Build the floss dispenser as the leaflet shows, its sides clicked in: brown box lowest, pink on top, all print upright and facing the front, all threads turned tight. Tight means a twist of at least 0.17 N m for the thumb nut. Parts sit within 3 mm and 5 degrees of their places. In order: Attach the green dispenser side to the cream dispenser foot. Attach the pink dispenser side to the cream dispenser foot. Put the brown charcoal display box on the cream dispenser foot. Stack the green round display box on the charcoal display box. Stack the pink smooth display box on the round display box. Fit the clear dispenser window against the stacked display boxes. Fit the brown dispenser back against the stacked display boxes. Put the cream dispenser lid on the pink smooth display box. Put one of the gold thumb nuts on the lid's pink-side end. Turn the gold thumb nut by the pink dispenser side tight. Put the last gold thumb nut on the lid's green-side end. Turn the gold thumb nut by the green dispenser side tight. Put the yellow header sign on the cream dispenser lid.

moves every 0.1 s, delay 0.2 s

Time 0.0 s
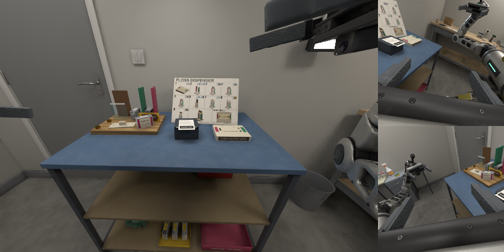C526 R524495298407523529531505595110e597548301 L426524295595516528529493405110e381571234 E488525

hold
R500499500 L500499500
R500495500e500495500 L500495500e500495500
R500490500e500490500 L500490500e500490500
R500485500e500485500 L500485500e500485500
R500481500e500481500 L500481500e500481500
R500477500e500477500 L500477500e500478501
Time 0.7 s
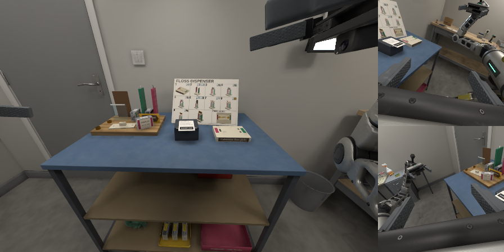C526 R524494298407523529531505595110e597548301 L426523295595516528529493405110e381570234 E488525

R500474500e499474501 L500474500e499476502
R500477500e500477501 L500477500e499478501
R500481500e500481500 L500481500e500481500
R500482500e500482500 L500482500e500482500
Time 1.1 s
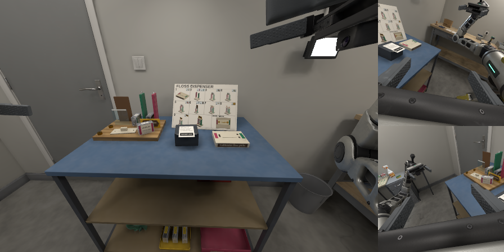C526 R524493298407523529531505595110e597546301 L426522295595516528529493405110e381570235 E488525

R500482500e500482500 L500482500e500482500
R500482500e500482500 L500482500e500482500
R500482500e500482500 L500482500e500482500
R500482500e500482500 L500482500e500482500
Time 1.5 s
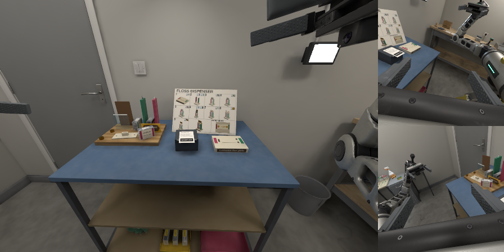C526 R524492298407523529531505595110e597545301 L426522295595516528529493405110e381568235 E488525

R500482500e500482500 L500482500e500482500
R500483500e500483500 L500483500e501483499
R500481500e500482500 L500482500e501481499
R500478500e500478500 L500478500e500478500
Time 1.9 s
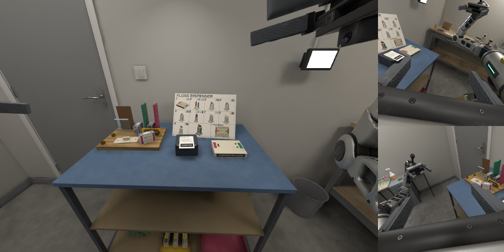C526 R524492298407523529531505595110e597545301 L426522295595516528529493405110e381568235 E488525

R500479500e501478500 L500478500e500478500
R500480500e501479500 L500479500e500479500
R500480500e500480500 L500480500e500480500
R500479500e500480500 L500480500e500480500
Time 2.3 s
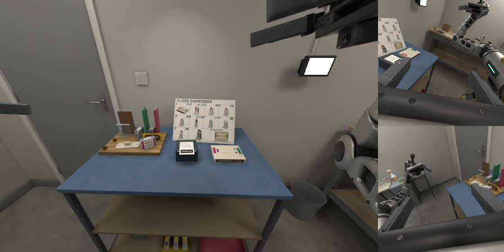C526 R524493298407523529531505595110e597545301 L426522295595516528529493405110e381568235 E488525

R500479500e500479500 L500479500e500479500
R500479500e500479500 L500479500e500479500
R500479500e500479500 L500479500e500479500
R500479500e500479500 L500480500e500479500
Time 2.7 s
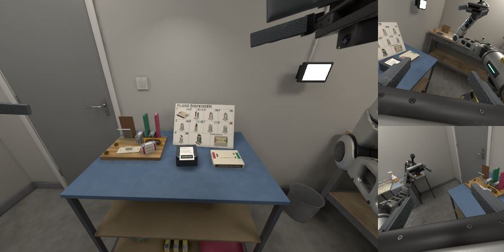C526 R524493298407523529531505595110e597546301 L426522295595516528529493405110e381570235 E488525

R500480500e500480500 L500480500e500480499
R500483500e500483499 L500482500e500481499
R500487500e501487499 L500487500e501485497
R500492500 L500492500e501490498
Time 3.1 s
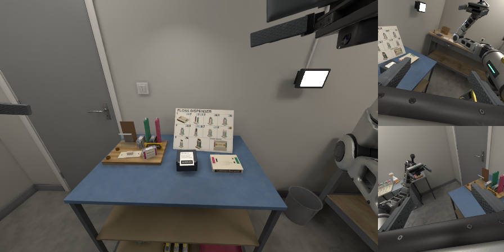C526 R524493298407523529531505595110e597546301 L426522295595516528529493405110e381570235 E488525

hold
R500499500
hold
hold
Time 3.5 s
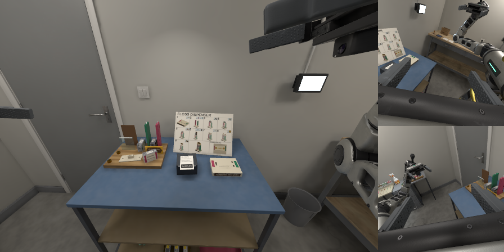C526 R524495298407523529531505595110e597549301 L426524295595516528529493405110e381571234 E488525

hold
B500500502
B500500508
B500500516
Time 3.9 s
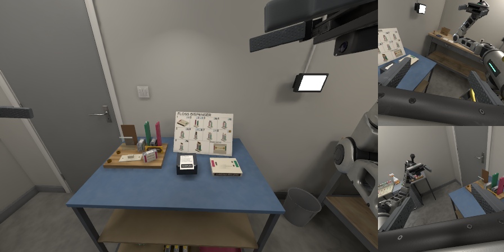C526 R524495298407523529531505595110e597548301 L426524295595516528529493405110e381571234 E488525

B500500525
B500500534
B500500542
R499500500 L499500499 B500500549
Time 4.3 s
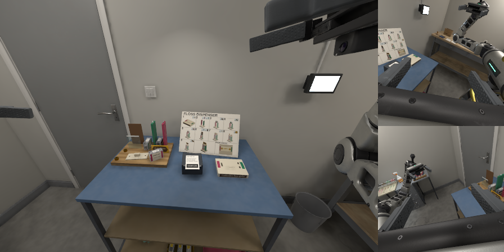C526 R524495298407523529531505595110e598548300 L426524295595516528529493405110e381571236 E487525

B500500556
B500500562
B500500567
B500500572
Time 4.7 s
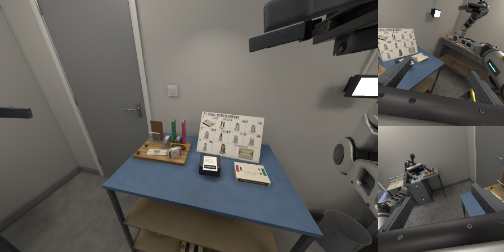C526 R524495298407523529531505595110e599548299 L426524295595516528529493405110e381571237 E487525

B500500576
B500500579
B500500580
R500499500 B500500581
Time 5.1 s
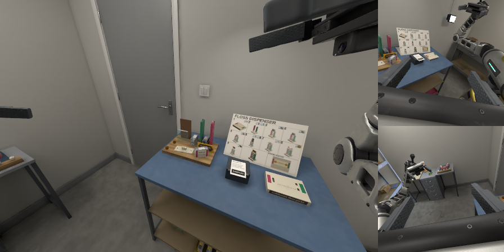C526 R524495298407523529531505595110e597548301 L426524295595516528529493405110e381571234 E488525

B500500581
B500500581
B500500579
R500500500 B500500576
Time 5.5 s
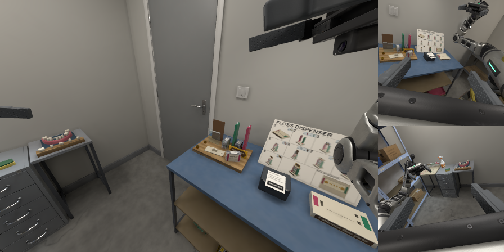C526 R523494298407523529531505595110e597548301 L426524295595516528529493405110e381571234 E488525

B500500572
B500500568
B500500562
B500500556
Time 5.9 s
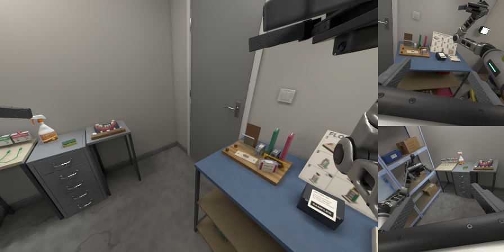C526 R523494298407523529531505595110e597548301 L426524295595516528529493405110e381571234 E488525

B500500549
B500500542
B500500534
R501500500 B500500526
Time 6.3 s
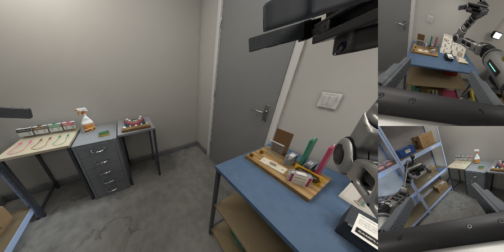C526 R523494298407523529531505595110e597548301 L426524295595516528529493405110e381571234 E488525

B500500518
R501500500 L501499501 B500500509
B503500499
R501500500 L501500501 B511500488
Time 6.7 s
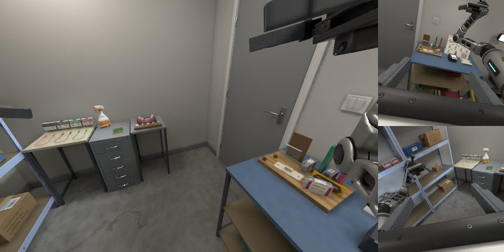C526 R524495298407523529531505595110e598548301 L426524295595516528529493405110e381571234 E488525

B521500476
B532499464
B542498454
L501500502 B550497445
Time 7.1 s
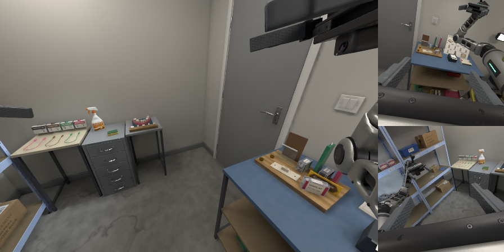C525 R524494298407523529531505595110e597548301 L426524295595516528529493405110e381571235 E488525

R501501501 B556497437
B561496431
R501500501 L501500501 B565496428
B567495426
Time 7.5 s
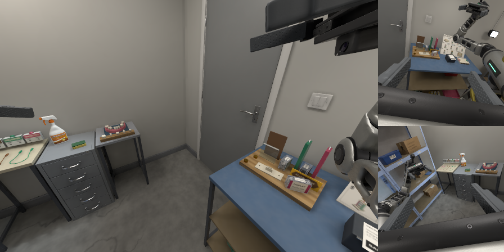C525 R524495298407523529531505595110e598548301 L427524295595516528529493405110e381571235 E488525

B566495425
B564495427
B561496431
B556497437
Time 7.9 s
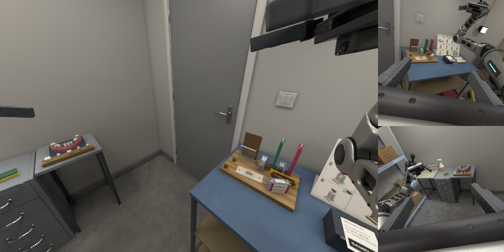C526 R524495298407523529531505595110e596548300 L427524295595516528529492405110e381570227 E488525

B550498444
B542498453
L500500498 B532499464
B522499475
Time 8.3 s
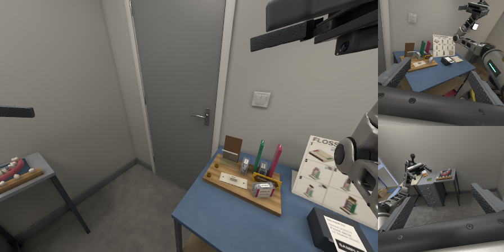C526 R524495298407523529531505595110e597548300 L427524295595516528529492405110e381570230 E488525

L499499497 B511500487
R499499498
hold
hold
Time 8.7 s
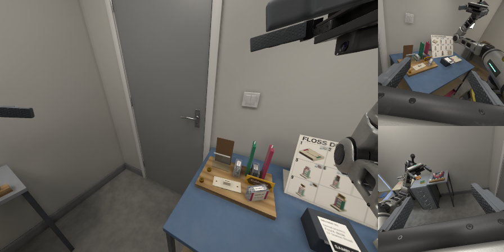C526 R524495298407523529531505595110e597548301 L427524295595516528529492405110e381571234 E487525

hold
hold
hold
L500500499
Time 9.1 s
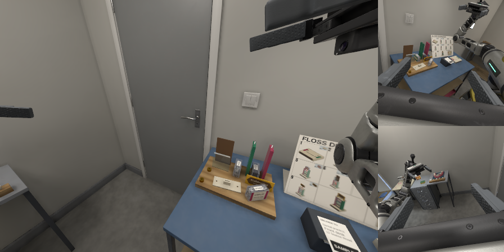C526 R524494298407523529531505595110e597548301 L426524295595516528529493405110e381571234 E488525

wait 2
E492502
E470506
E438513
E404521
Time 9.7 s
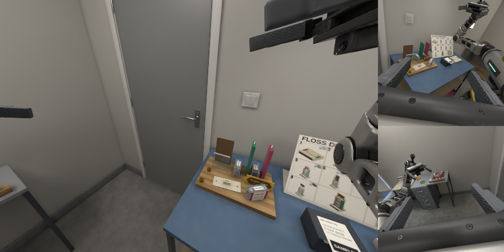C526 R523494298407523527529505595110e596548303 L425524293594516529531493405110e381571232 E487526

E379526
E366529
E369528
E387524
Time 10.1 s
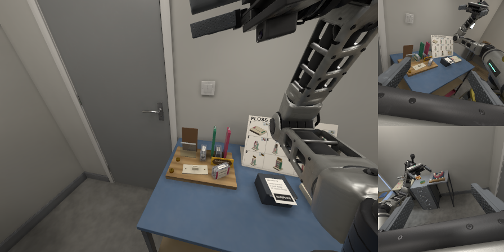C530 R497493301403523495496505600110e565546329 L407522265579516559560493421110e385569192 E467530

E419517
hold
hold
hold
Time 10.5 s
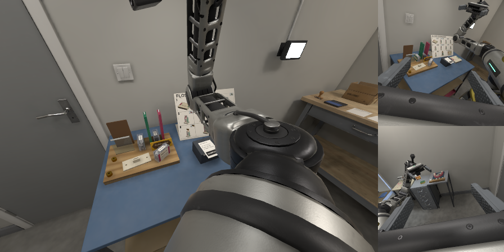C536 R459490289419523446446505584110e503543348 L400519211538516591593493463110e419566137 E436536

hold
hold
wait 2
R497505509500501500500
R493510518501503499500
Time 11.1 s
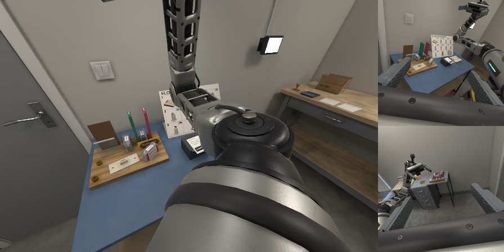C537 R457490287421523443442505582110e498543348 L401519207534516593594493467110e422566134 E434537

R489518528502507497500
R487525534503512495500
R487529535504516494500
R487528534504517493493
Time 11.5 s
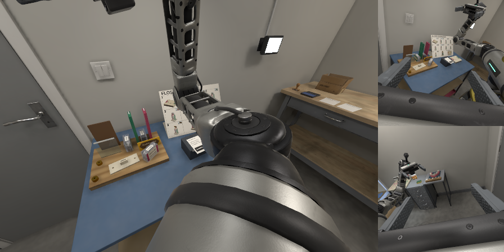C537 R453495296418526449449505586110e504550349 L401519207534516593594493467110e422566134 E434537

R487528534503517492500
R488528534503517492491e517509501
R489528534503517493500
R489527534502517493492
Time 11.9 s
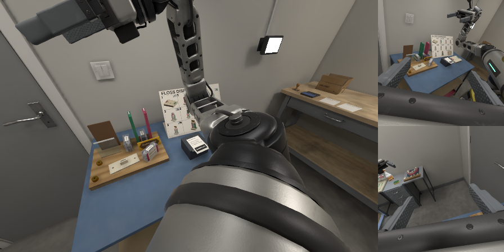C537 R447508311411537473472505596094e513554349 L401519207534516593594493467110e422566134 E434537

R489527533501517492500
R490527533501517492492
R490528533501517492500
R490528533500517492491
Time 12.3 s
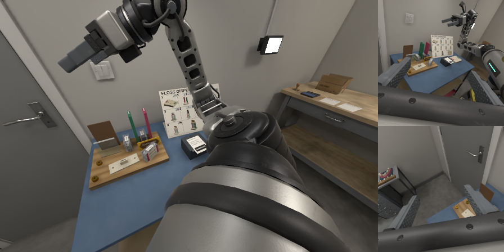C537 R443518324412546493495504600086e519556349 L401519207534516593594493467110e422566134 E434537

R490527533499517492500
R491527533499517492492
R491527533499517493500e497503499
R491527532498517493492
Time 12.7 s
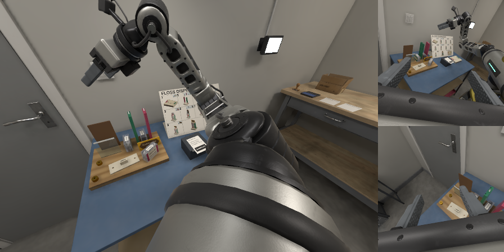C537 R438532340421558517524503597061e523556349 L401519207534516593594493467110e422566134 E434537

R491527532498517493500
R492526532498516493497
R492527531497516493500
R492527530496517493500
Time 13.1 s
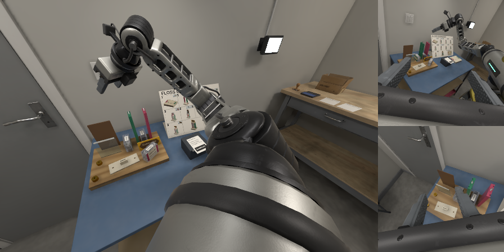C537 R434544355434567534548502588050e520558349 L401519207534516593594493467110e422566134 E434537

R492527529496517494500
R492528529496517494500
R493529528495517494500
R493530527494517495500e486498498
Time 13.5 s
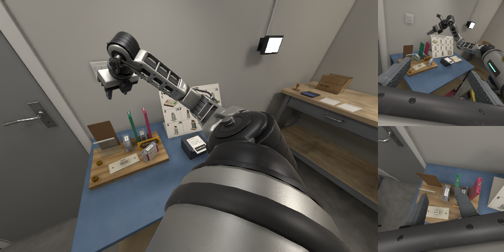C537 R432554366449574543566501575050e515559348 L401519207534516593594493467110e422566134 E434537

R493531526495517496500e487498498
R494532523495516496500e486498498
R495529517496512497500e490497499
R497522512497508498500
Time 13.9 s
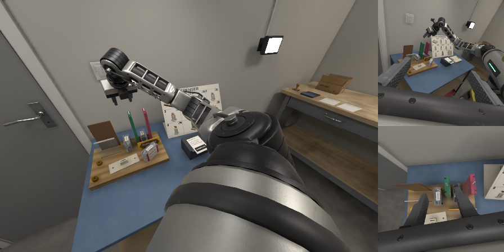C537 R428568379467581548583501555050e508560347 L401519207534516593594493467110e422566134 E434537

R499512506
hold
R500500499
hold
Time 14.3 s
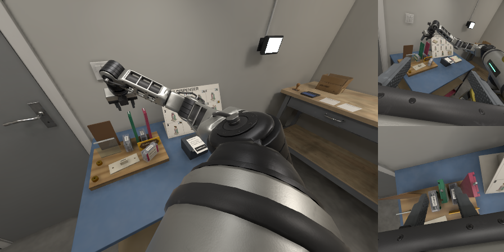C537 R427577384477585547590500544050e505559346 L401519207534516593594493467110e422566134 E434537

R500502500
R499510503
R498519505
R496530507
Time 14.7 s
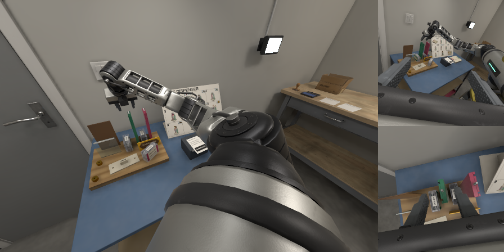C537 R427578384476585547590500544050e505560346 L401519207534516593594493467110e422566134 E434537

R495536509
R496534508
R497527507
R497522506
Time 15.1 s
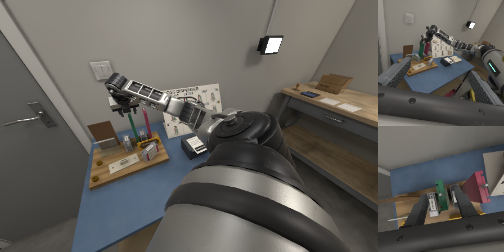C537 R425590387477585547590500544050e506563345 L401519207534516593594493467110e422566134 E434537

R498518504
R499510502
hold
hold
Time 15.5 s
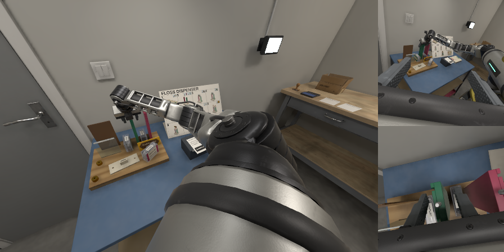C537 R424600390477585547590500544050e505566344 L401519207534516593594493467110e422566134 E434537

R500500500500500500460
R500500501500500500460
R500500500500500500471
hold
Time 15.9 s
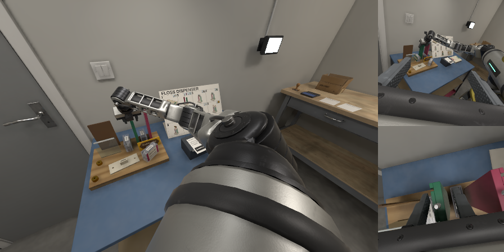C537 R424601390477585547590500544015e505566344 L401519207534516593594493467110e422566134 E434537

hold
hold
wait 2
R500491500
R500480499
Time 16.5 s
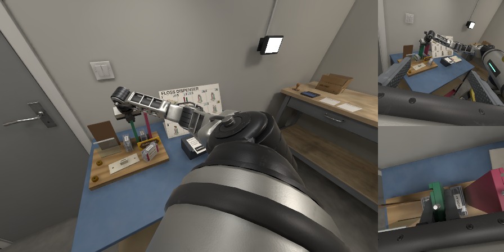C537 R424601390477585547590500544014e505566344 L401519207534516593594493467110e422566134 E434537

R503467493
R508459486500499500500
R512454481
R517453480
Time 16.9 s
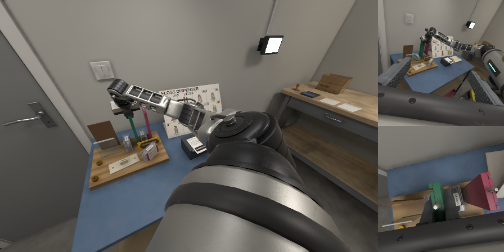C537 R426588387476585547589500545014e506562345 L401519207534516593594493467110e422566134 E434537

R523454483
R530457487500500500500
R539463493e532478510
R545469499
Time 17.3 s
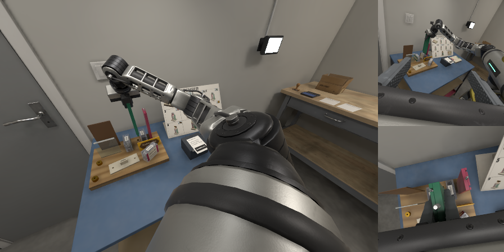C537 R435569379476585548589500545014e512556349 L401519207534516593594493466110e422566134 E434537

R550477504
R552485508
R551491511
R549494512
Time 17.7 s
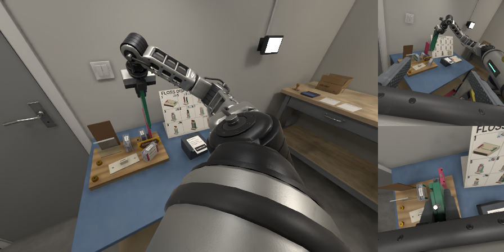C537 R453559380476585548589500545014e526549351 L401519207534516593594493466110e422566134 E434537

R548498513
R549501514e557439468
R552503515e547454464
R553506516
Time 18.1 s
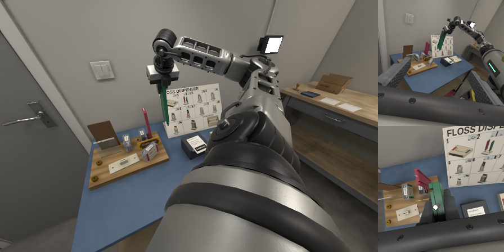C537 R477558386476585547589500545014e559524341 L401519207534516593594493466110e422566134 E434537

R553509517
R552510517
R551512516
R550514516
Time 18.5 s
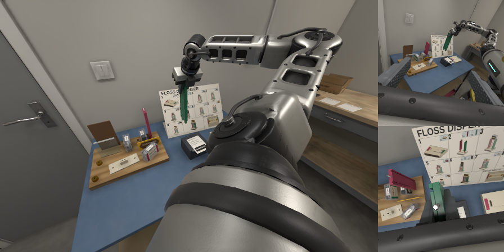C537 R497561392476585547589500545014e571515330 L401519207534516593594493466110e422566134 E434537

R550516516
R550517516
R549518515
R549518515e511513491
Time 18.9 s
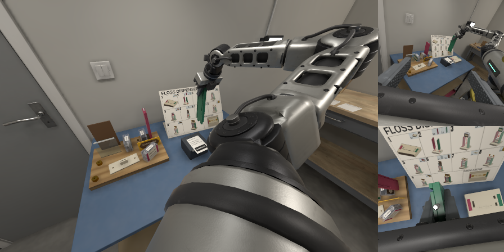C537 R522568400476585547589500545014e581514318 L401519207534516593594493467110e422566134 E434537

R549519514
R548521514
R548522513
R548522512
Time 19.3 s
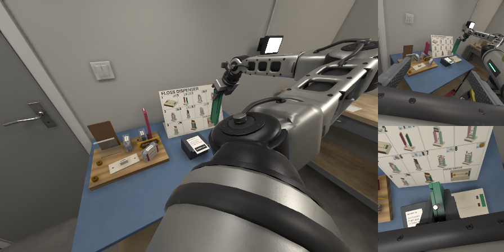C537 R541576406475585547589500545014e584518315 L401519207534516593594493467110e422566134 E434537

R547523512
R546524511
R538522508e501522503
R527517505500502499500
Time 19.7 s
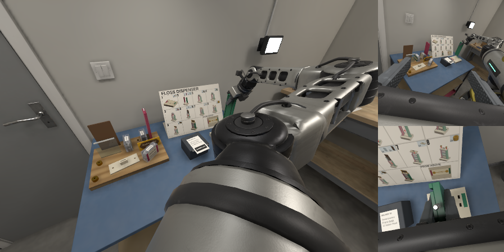C537 R564588412476585547589500545014e586528315 L401519207534516593594493467110e422566134 E434537

R514510503
R505503501
hold
hold
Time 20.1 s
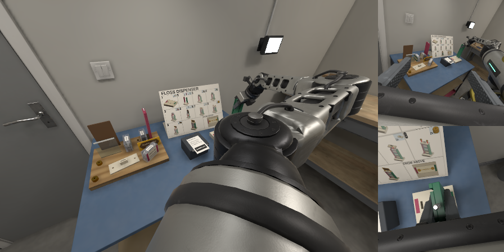C537 R572593413477585548590500544014e586533316 L401519207534516593594493467110e422566134 E434537

R500502501
R500504501
R500505501
R500504500
R500504499
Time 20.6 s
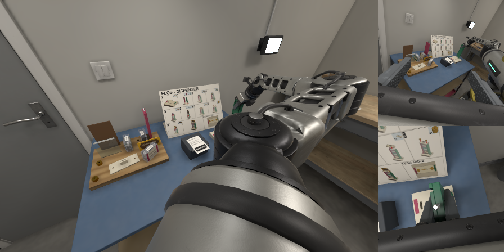C537 R572594413477585548590500544014e586534316 L401519207534516593594493467110e422566134 E434537

R500504499
R500504500
R500505500
hold
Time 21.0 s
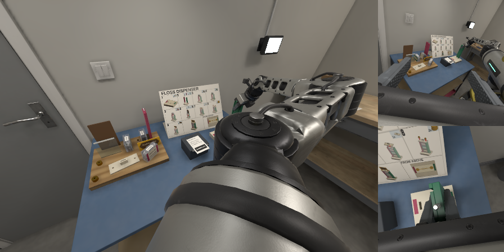C537 R572596413477585548590500544014e586534317 L401519207534516593594493467110e422566134 E434537

hold
R500501500
R500496500
R500493500
R499492500
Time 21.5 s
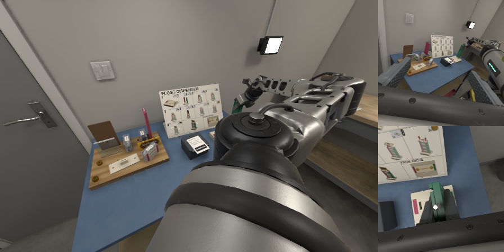C537 R572596413477585548590499544014e586534316 L401519207534516593594493467110e422566134 E434537

R499495500
R500498500
hold
hold
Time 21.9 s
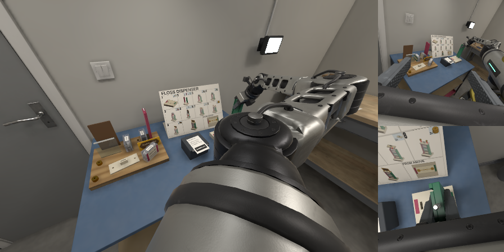C537 R572593414477585548590500544014e586533316 L401519207534516593594493467110e422566134 E434537

R500501499
R500503499
R500504500
R500504500
R500504500
